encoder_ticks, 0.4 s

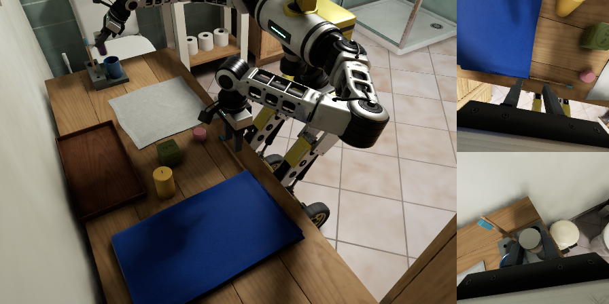R joints 61 72 -54 85 60 -57 -150, 576 -517 134, 68 -20 -71, -28 -96 0, 33. L joints 102 56 -90 112 -80 97 -123, 400 230 157, 0 0 -100, 0 -100 0, 40. Torso joints 295. Base. Camera 711 786 794, -32 -60 -73, -88 48 -1
2740,2869,1439,3010,2727,1397,339,33,3210,2687,1029,3326,1143,3155,646,40,295,0,0,2048

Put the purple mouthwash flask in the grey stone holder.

2772,2801,1440,2907,2721,1397,282,23,3210,2687,1029,3326,1143,3155,645,40,295,0,0,2048
